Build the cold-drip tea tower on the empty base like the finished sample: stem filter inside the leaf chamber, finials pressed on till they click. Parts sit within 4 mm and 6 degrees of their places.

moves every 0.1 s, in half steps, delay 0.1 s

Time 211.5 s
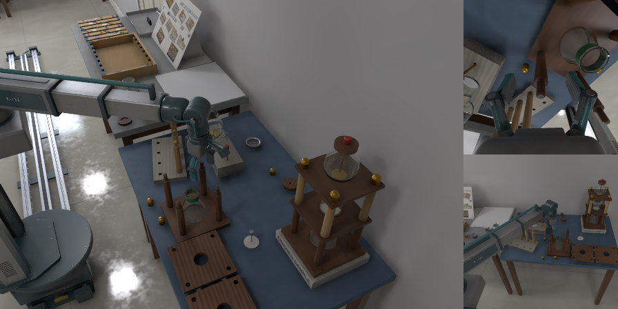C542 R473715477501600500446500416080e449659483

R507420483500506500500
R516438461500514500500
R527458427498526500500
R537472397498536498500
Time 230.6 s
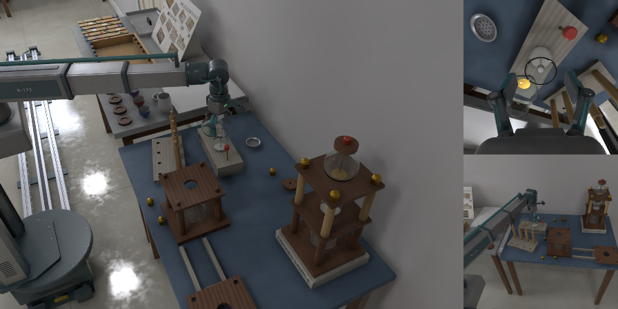C542 R487718529500600500443500418076e462662528

R500556502
R500544500
R500526500
R500510500
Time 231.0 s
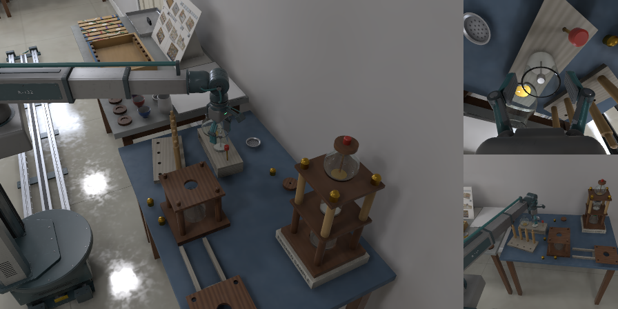C542 R487726530500600501443501418076e462668528

hold
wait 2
R500500500500500500476
hold
hold
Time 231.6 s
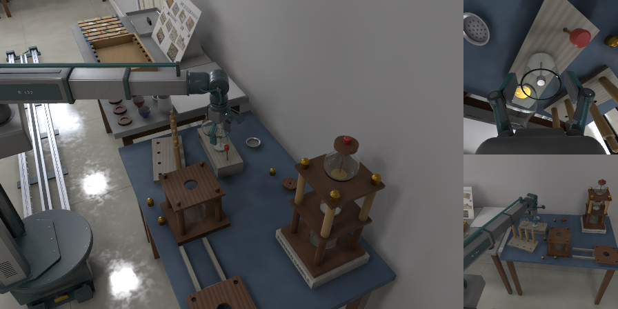C542 R487727530500600501443501418076e462669528

hold
hold
hold
hold
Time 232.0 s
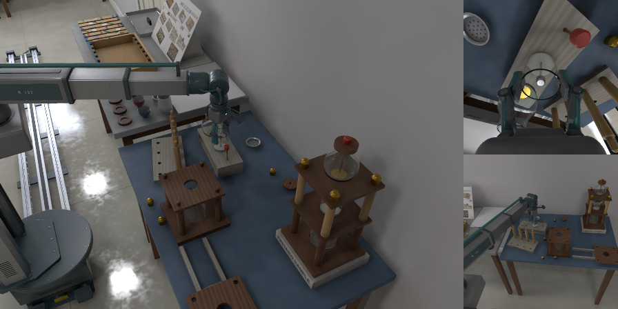C542 R487727530500600501443501418057e462669528

hold
R500486500
R500462500
R499434494
R496410486
R489400467
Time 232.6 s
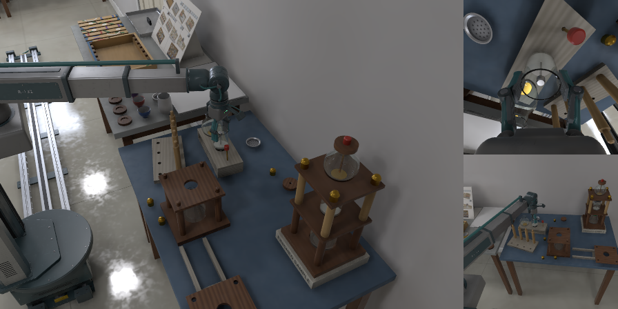C542 R487720529500600501443501418057e462661527

R479400445
R472408421
R467418406
R468426396
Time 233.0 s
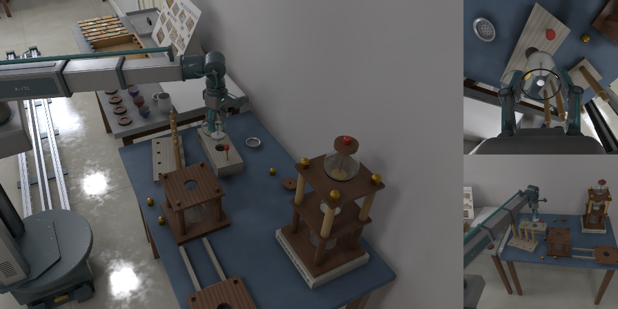C542 R484703519500600501443501418057e458647517

R469434391
R471438389498500500500
R472442387
R472448385
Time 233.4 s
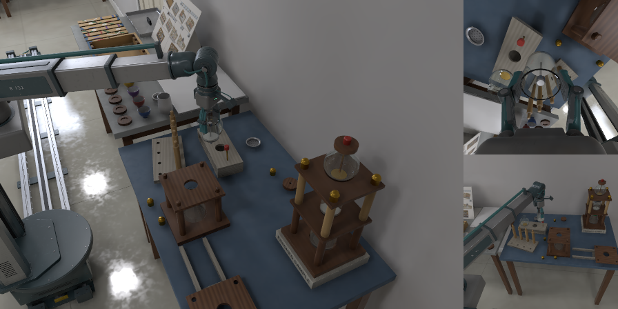C542 R479693503500600501443501418057e454640505

R474454381
R473464379
R471476377
R467492378
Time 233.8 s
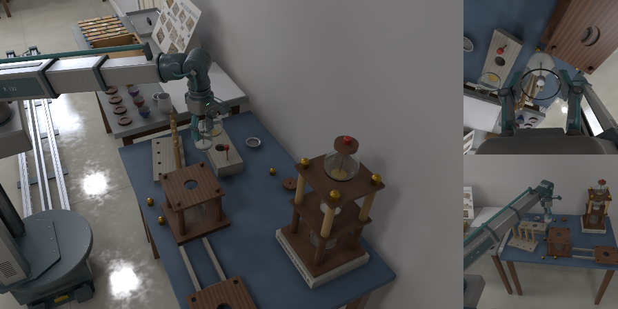C542 R474685481500600500443501418057e449632483

R463508380
R463524394
R469538420
R480536448
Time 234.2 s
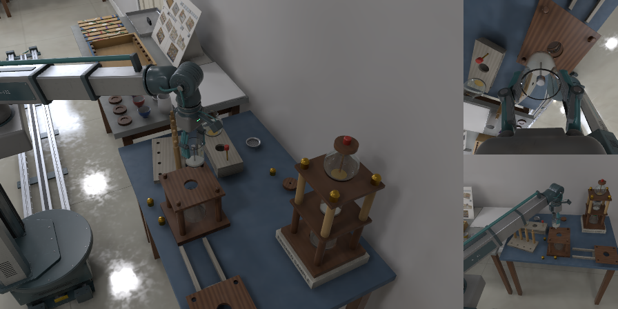C542 R468686461500600501443501418057e444635467

R490524475
hold
hold
hold
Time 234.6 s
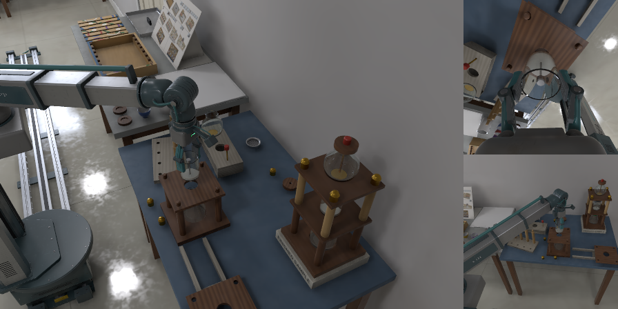C542 R466690457500600500443500418057e443638465

R498510500
R498522500500500502500
R498538500
R500548500
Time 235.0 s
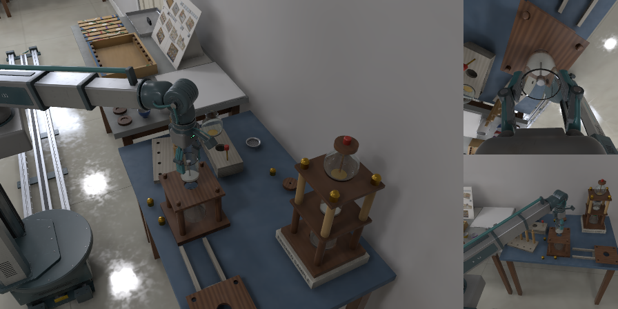C542 R466694457500600500443500418057e443640465

R498546500
R498538500
R500522500
R500510500
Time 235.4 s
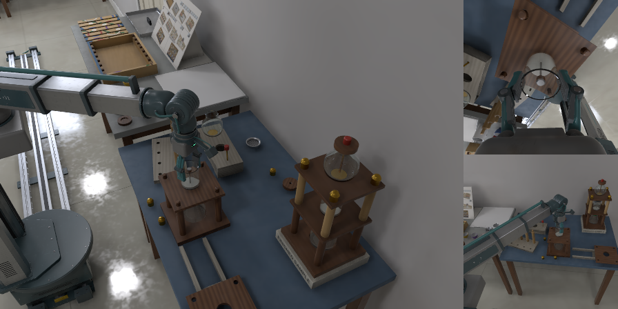C542 R466701457499600500443500418057e443647465

hold
hold
R500502500500500500521
hold
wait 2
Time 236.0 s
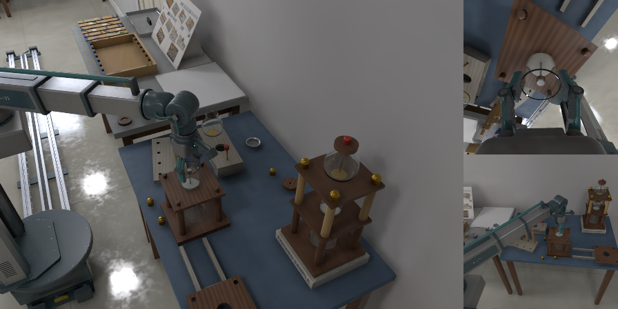C542 R466701457500600500443500418061e443647465

hold
hold
R500484500
R500458500
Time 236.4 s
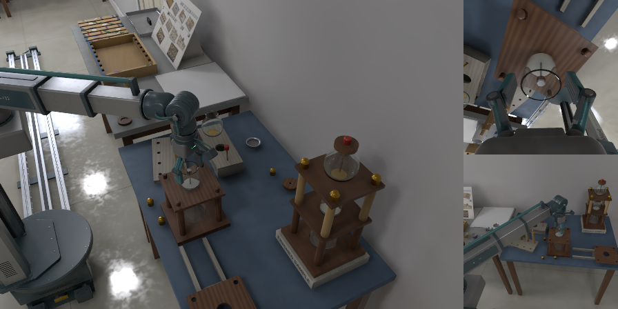C542 R466701457499600500443500418078e443646465

R503442510500500502500
R514446528
R529464556
R545482584
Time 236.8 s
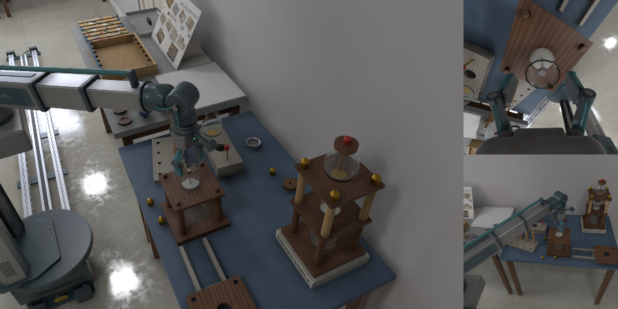C542 R467693459499600500443500418078e445639468

R557498607
R563514618
R565528621
R563538620500500498500
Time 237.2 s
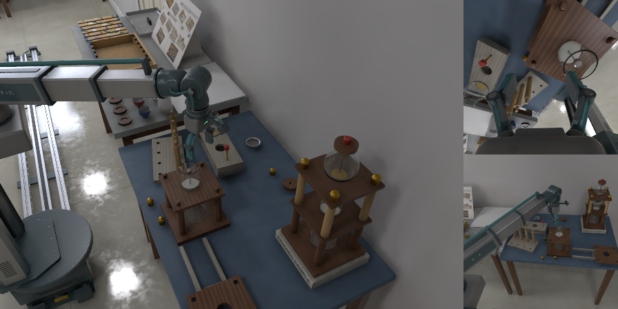C542 R476692477498600500443499418078e454640484

R563546618
R562552616
R562558614
R561564610
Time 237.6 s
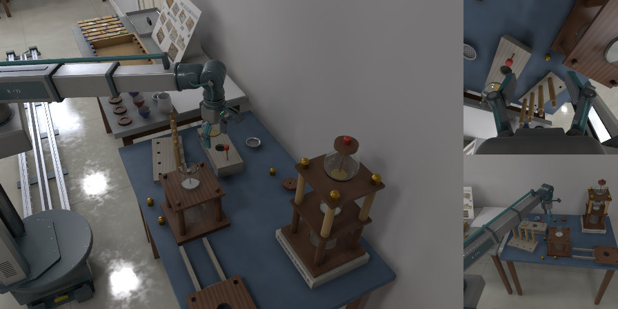C542 R487700497499600500443499418078e464647502

R561568608
R561572606
R563574606
R562576602
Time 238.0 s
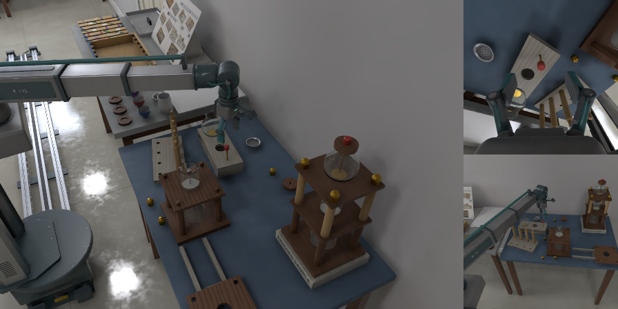C542 R497712515499600500443499418078e474658518

R562578600
R564580599
R564582597
R563584594
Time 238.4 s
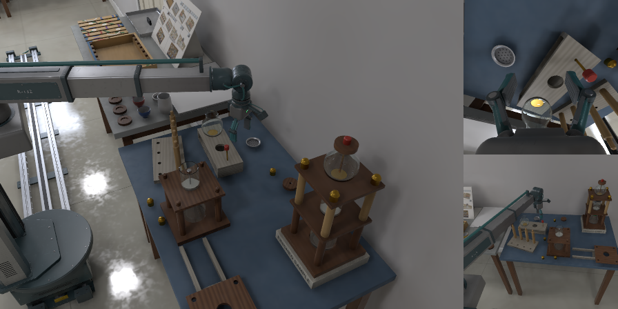C542 R508725532499600500443499418078e485670533

R555584583
R547582566
R531564544
R516538522
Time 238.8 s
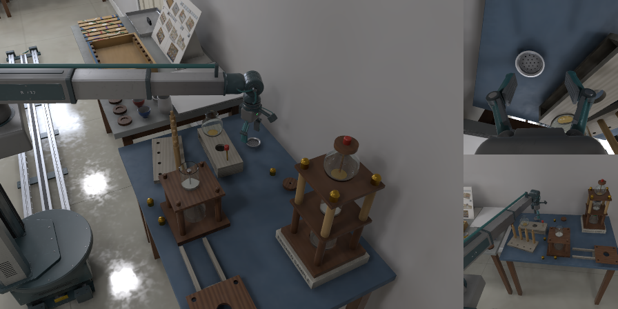C542 R517740546499600500443499418078e494682544

R505514507
hold
hold
R502514500
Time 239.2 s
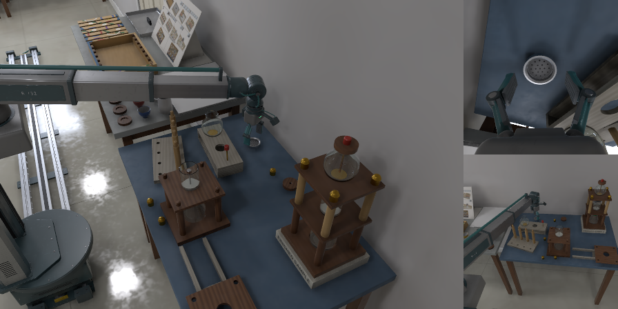C542 R519743548499600500443499418078e494683545

R504528499500500498500
R504536499
R502532500
R500520500
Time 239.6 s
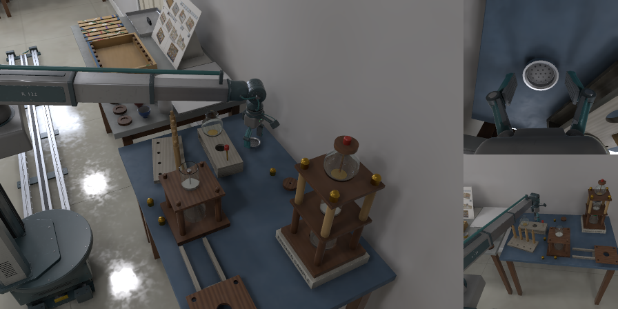C542 R519748547500600500443500418078e494688545

hold
hold
hold
hold
R500500500500500500476
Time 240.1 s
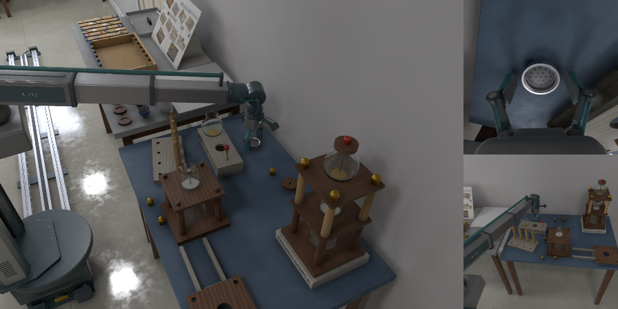C542 R519749547500600500443500418078e494689545

hold
hold
hold
hold
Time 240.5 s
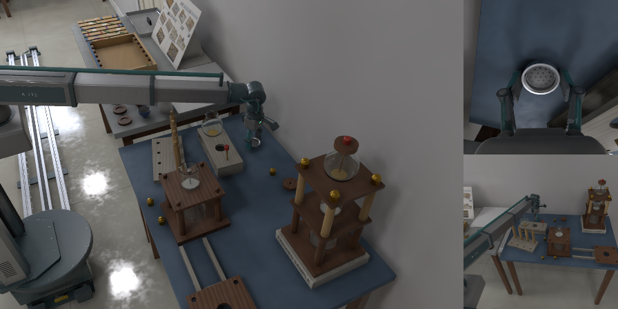C542 R519749547500600500443500418058e494689545

hold
R500486498
R497460494
R491432479
R481410456
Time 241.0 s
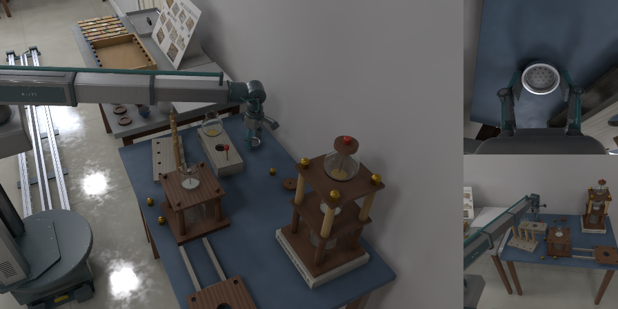C542 R519745547500600500443500418058e494684544

R469402432
R461406415
R453412406
R448418401
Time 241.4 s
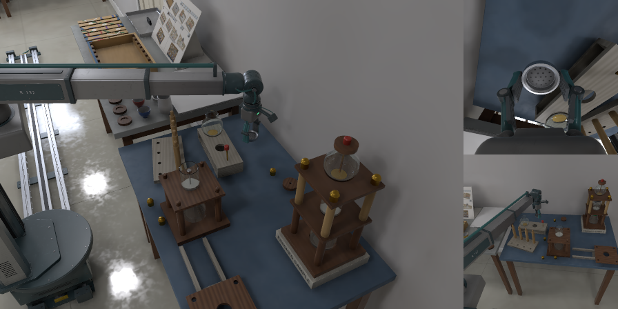C542 R514730536500600500443500418058e488670532

R446424399
R442426400
R440428400
R438428400
